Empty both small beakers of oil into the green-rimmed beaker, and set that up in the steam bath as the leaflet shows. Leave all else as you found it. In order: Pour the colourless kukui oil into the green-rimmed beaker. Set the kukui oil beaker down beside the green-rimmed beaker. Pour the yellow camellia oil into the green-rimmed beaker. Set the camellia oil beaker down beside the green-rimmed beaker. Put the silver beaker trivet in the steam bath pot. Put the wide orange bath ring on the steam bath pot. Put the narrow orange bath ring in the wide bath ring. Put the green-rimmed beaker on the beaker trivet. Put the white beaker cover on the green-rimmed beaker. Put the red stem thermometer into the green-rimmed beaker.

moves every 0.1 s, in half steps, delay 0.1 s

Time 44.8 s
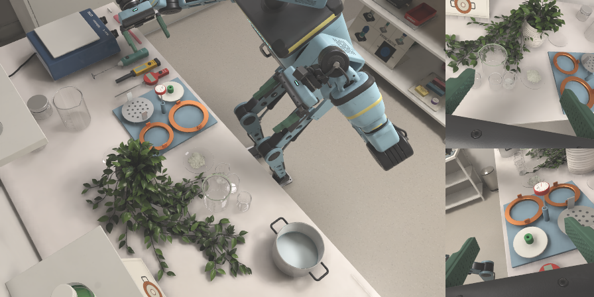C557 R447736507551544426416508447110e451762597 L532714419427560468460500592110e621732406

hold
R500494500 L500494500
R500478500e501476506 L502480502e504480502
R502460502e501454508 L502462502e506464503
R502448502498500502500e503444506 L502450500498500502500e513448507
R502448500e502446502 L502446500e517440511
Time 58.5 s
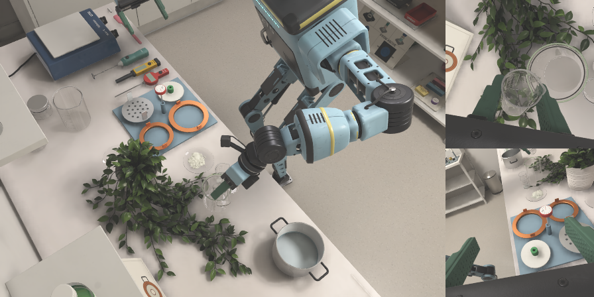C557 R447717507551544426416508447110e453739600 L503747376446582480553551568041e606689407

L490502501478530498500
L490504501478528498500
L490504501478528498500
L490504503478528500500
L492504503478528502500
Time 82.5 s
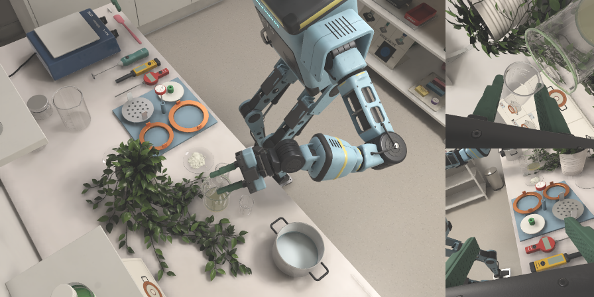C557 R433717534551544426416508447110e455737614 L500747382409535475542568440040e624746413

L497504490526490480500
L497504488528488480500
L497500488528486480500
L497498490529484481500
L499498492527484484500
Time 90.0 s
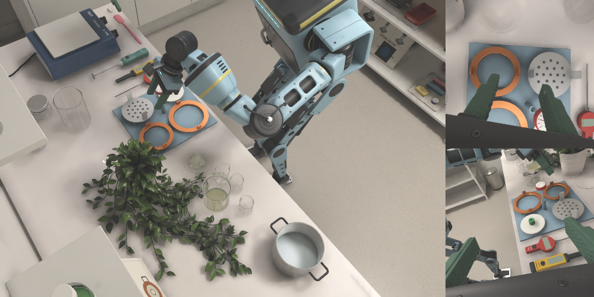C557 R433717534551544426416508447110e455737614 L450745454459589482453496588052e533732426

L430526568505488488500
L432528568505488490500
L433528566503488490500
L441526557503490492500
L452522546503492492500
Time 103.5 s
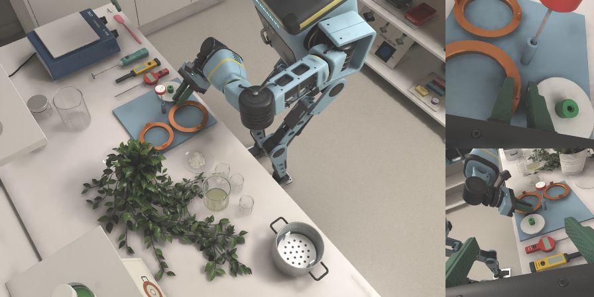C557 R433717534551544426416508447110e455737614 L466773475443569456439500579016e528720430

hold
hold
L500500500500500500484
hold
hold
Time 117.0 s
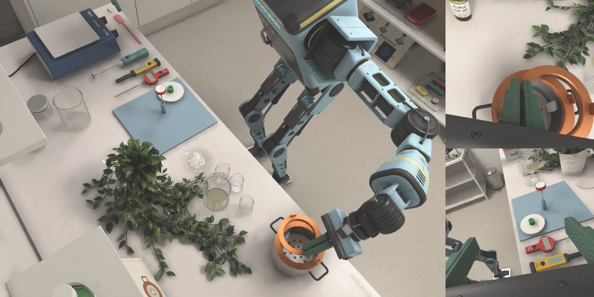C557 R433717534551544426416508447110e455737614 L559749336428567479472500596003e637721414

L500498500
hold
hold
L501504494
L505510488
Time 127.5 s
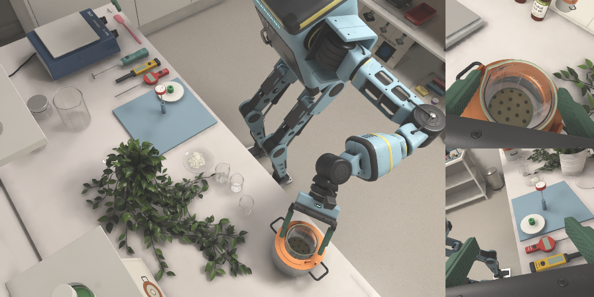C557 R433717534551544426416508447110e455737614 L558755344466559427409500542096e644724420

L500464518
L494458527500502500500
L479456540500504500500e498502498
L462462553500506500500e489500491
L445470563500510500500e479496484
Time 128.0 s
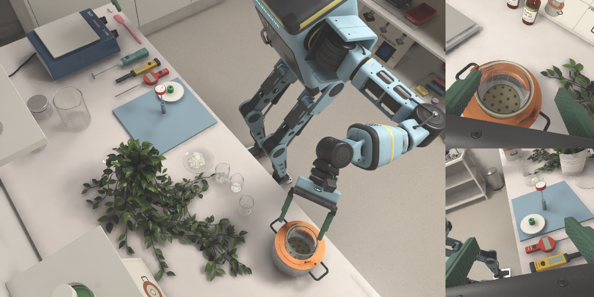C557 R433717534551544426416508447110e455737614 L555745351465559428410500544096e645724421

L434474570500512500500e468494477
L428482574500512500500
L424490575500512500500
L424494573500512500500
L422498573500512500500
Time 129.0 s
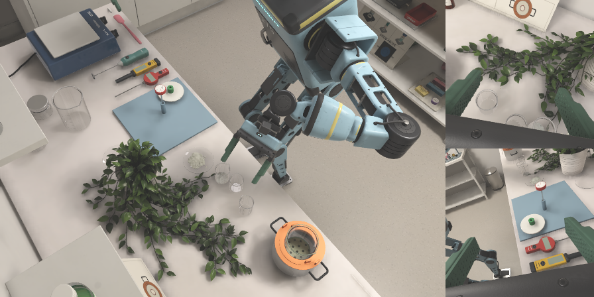C557 R433717534551544426416508447110e455737614 L514739390449559437422500563096e618715405

L431502580500512500500e414472483
L435504584500512500500e409476492
L437510588500512500500e409480494
L441510587500514500500
L446512591500514500500
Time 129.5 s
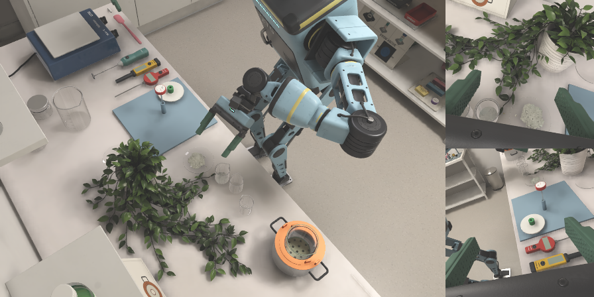C557 R433717534551544426416508447110e455737614 L495741413442559443430500571096e594708401

L452516592500512500500
L456518592502512500500e407492520
L456520596502512500500e408488524
L458520596500512500500e404496532
L460522596500512500500e407500538
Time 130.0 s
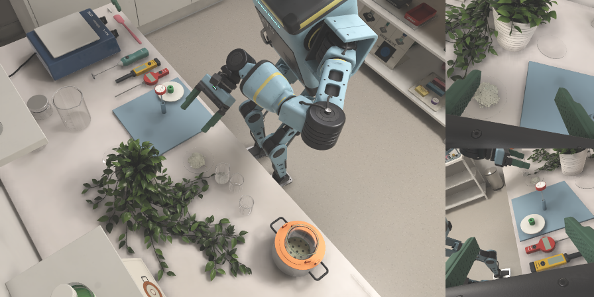C557 R433717534551544426416508447110e455737614 L482745438436559450439500579096e568706405

L462522596500512500500
L464522595500512500500
L464524597500514500500e418512551
L464524597500512502500e422510555
L464524597500512500500e425512563
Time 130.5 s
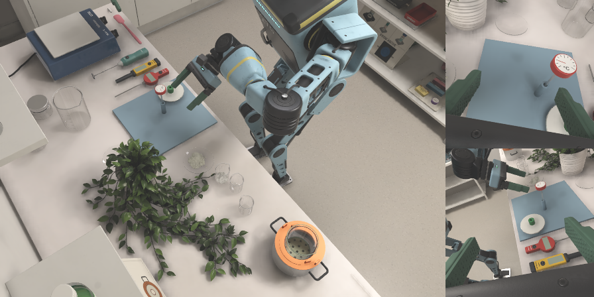C557 R433717534551544426416508447110e455737614 L471752465431559458448500586096e543708417

L466524595500512500500e431514566
L469524589500512500500e443516559
Re501496506 L474520574500510502500e454514554
L479514556500508500500
L489508531
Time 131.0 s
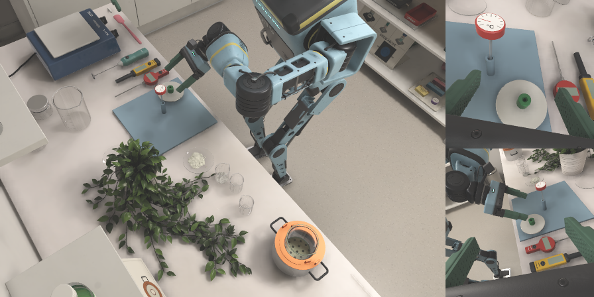C557 R433717534551544426416508447110e455737614 L462758488427558465457500590096e525711434

L497502510
hold
hold
L498516498502500502460
L494532499502500502460
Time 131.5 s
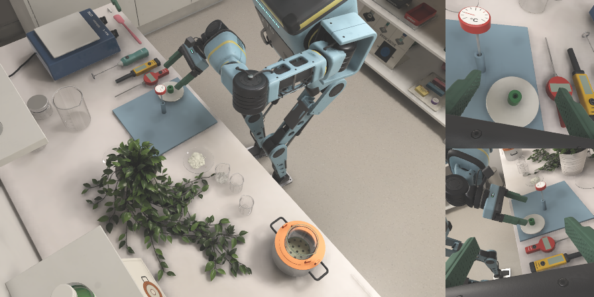C557 R433717534551544426416508447110e455737614 L461758490426558466458500591096e523712437

L490544497500500500460
L488546497500502500463
L490542497
L492534497
L494526497e498508504
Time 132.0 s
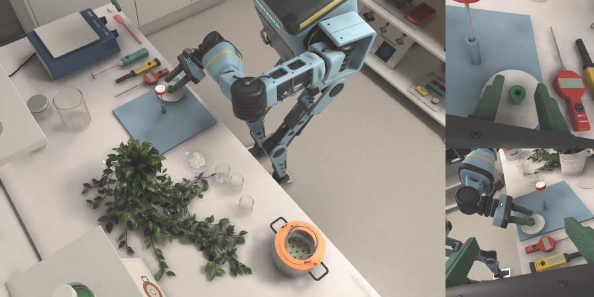C557 R433717534551544426416508447110e455737614 L458769489426558467459500591040e523719437

L494518497
hold
L500504500
hold
hold
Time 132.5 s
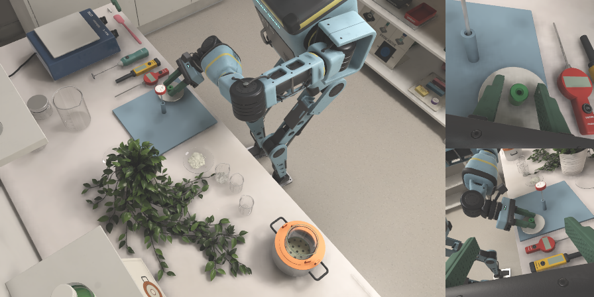C557 R433717534551544426416508447110e455737614 L457773489426558467459500591040e523720437

L500500500500500500460
hold
hold
hold
L500498500
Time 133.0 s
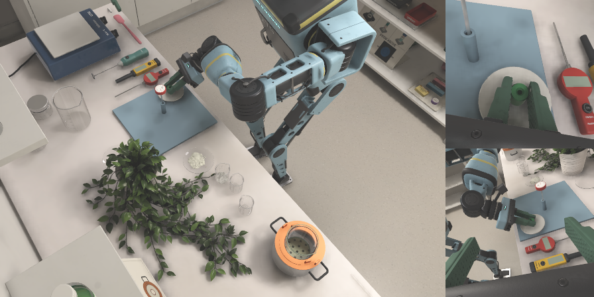C557 R433717534551544426416508447110e455737614 L457773489426558467459500591021e523720437

L502484498
L504468498
L512450495500498500500
L521436492500496500500
L535424485500494500500e515454483
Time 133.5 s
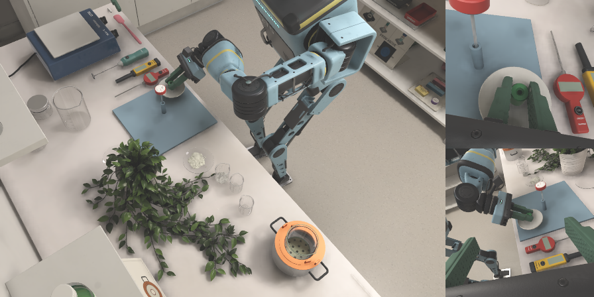C557 R433717534551544426416508447110e455737614 L459765488426558466458499591020e523717436

L544422476500492500500e520450478
L545428462500492500500e531454467
L544436446500490500500
L538444426500488500500
L533456413498488500500
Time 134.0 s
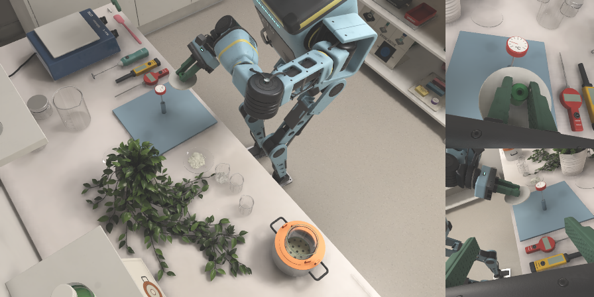C557 R433717534551544426416508447110e455737615 L471745478429558461451499587020e531705428

L532462405498488500500e575480439
L532462403500488500500e582480445
L532462403500488500500e586490446
L530462403500488500500e586492454
L532466403500488500500e587498460
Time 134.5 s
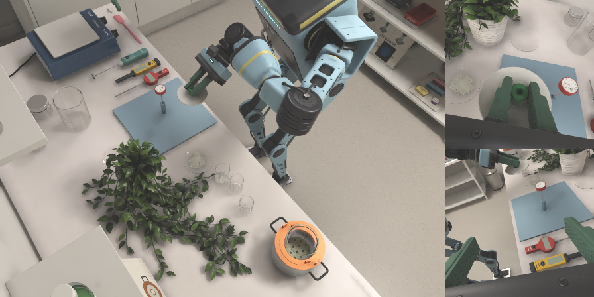C557 R433717534551544426416508447110e455737614 L480735452434558453442499581020e552701412

L532464405500486500500e587498466
L536474405500486498500e588506468
L540476404500488500500e590510476
L546482404498488500500e594516478
L550492405498486500500e591520484
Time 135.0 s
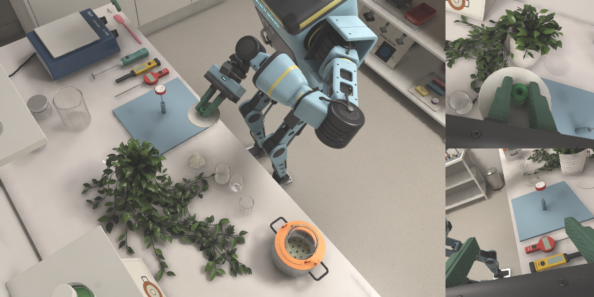C557 R433717534551544426416508447110e455737615 L491727426440559446433499574020e577701404

L552494405500486500500e591520490
L556500407500486500500e592522496
L559506413500488500500
L563514414500488500500
L565518418500486500500
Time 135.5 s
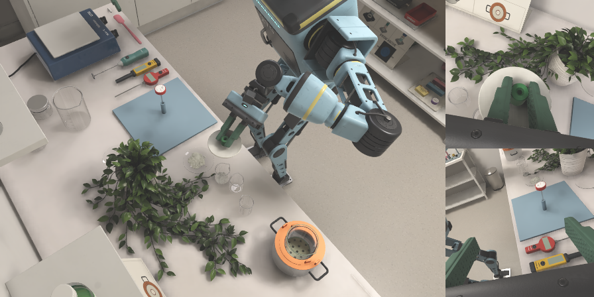C557 R433717534551544426416508447110e455737614 L507727401447559439424500565020e602708402

L567520420498486500500
L569522420498488500500
L569522420500488500500
L569522420500488500500
L569524420500488500500
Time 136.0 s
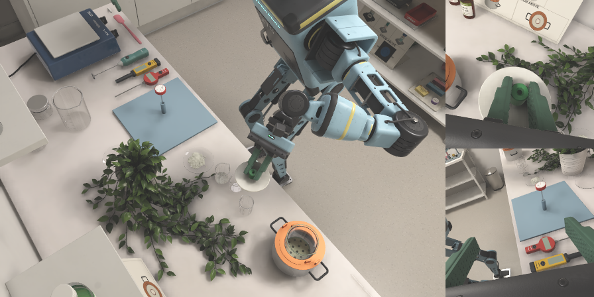C557 R433717534551544426416508447110e455737614 L526733379455558433417500556020e624716408

L570524422500488500500e557520529
Re500504498 L570522422500486500500e547522528
L568520424500486500500
L564518428500488500500
L557520439500490500500
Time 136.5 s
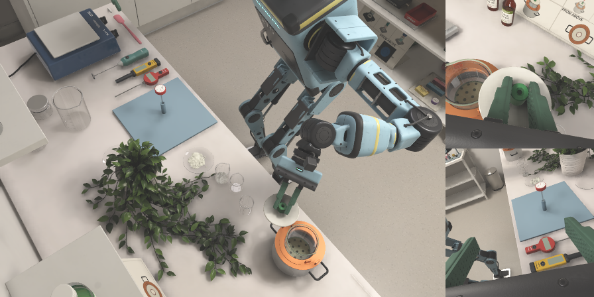C557 R433716534551544426416507447110e455737614 L545739358463559428411500545020e638720415

L542512454498492500500
L522506476
hold
hold
hold
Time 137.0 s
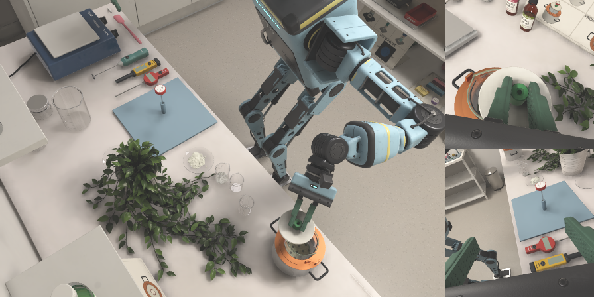C557 R433717534551544426416508447110e455737614 L553742350467558426409500541020e642721418

hold
L507504491500500502500
L515508483
L518512476500502502500e511508507
L520512474500502502500e511508507
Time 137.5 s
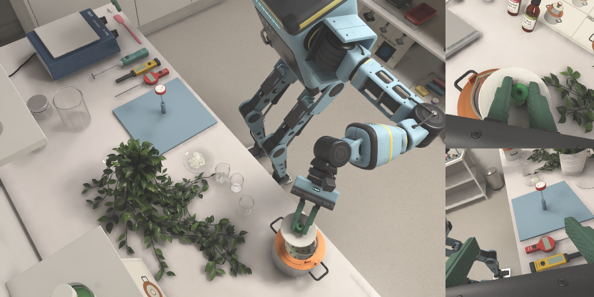C557 R433717534551544426416508447110e455737614 L555743347466558426409499541020e643721419

L516512479e511506507
L509512487500500502500e506502503
Re502500500 L504516496e502504502
L502516500
L500512500
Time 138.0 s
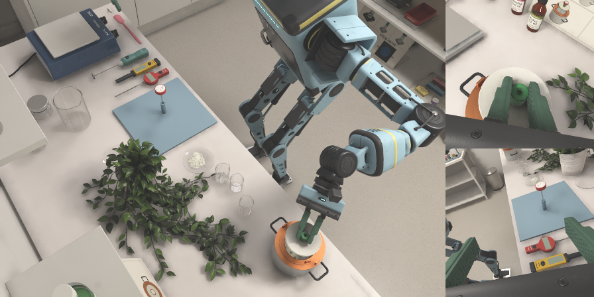C557 R433716534551544426416508447110e455737614 L558747343465558426409498542020e645723421

L500512500
hold
hold
hold
L500502500500500500532
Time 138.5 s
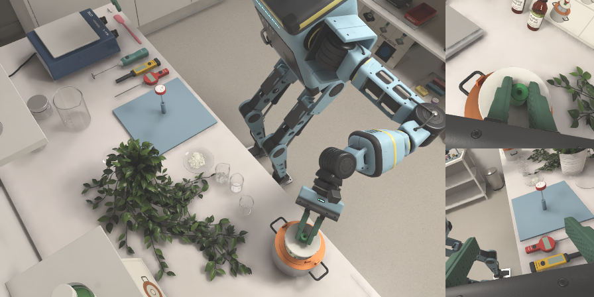C557 R433717534551544426416508447110e455737614 L558748343465557426409498542020e645723421

L500500500
L502488504
L503474512
L494464523500502500500
L483462534500504500500
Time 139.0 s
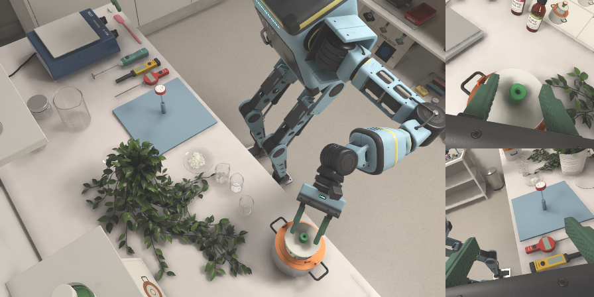C557 R433717534551544426416508447110e455737614 L558745345465558426409498542052e645723421

L464464547500508500500
L449470561500512500500
L436476570500514500500
L428478574500514500500
L426480575500514500500
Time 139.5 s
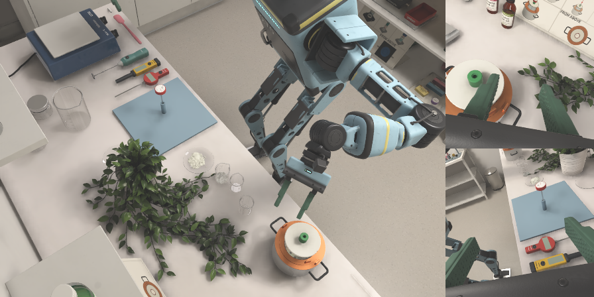C557 R433717534551544426416508447110e455737614 L545736360458557430414498551052e642721419

L426484577500516500500
L426486577500516500500
L426488577500516498500
L426492577500516498500
L426496577500516500500
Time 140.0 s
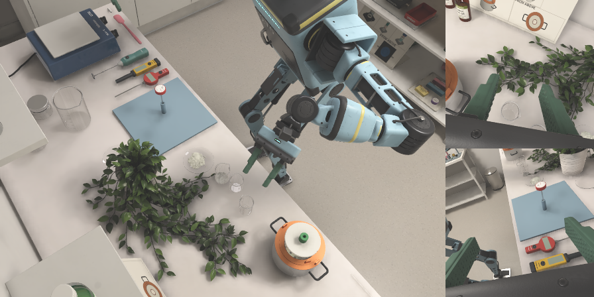C557 R433717534551544426416508447110e455737614 L524732381448557437422499563052e630717410

L426496579500516500500
Re500498500 L429498580500516500500e426476478
L429502580500516500500
L431500580500516500500
L431506584502516500500
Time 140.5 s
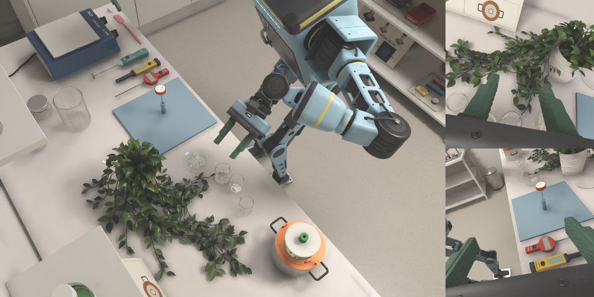C557 R433717534551544426416508447110e455737614 L504731402439557445432500574052e610711403

L431504584500516500500e409478494
L433504584500516500500e410478500
L437504584500516500500e410482508
L437508588500516500500e407486512
L439510590500516500500e407486518
